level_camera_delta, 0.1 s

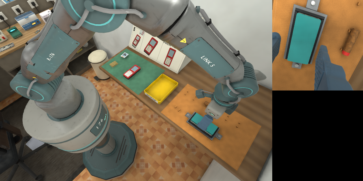R 248 553 246, 7 100 7, 70 -10 71, 58. Base. Camera 627, -9 81 58, 99 11 0

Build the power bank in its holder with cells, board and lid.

R500452500500500500500
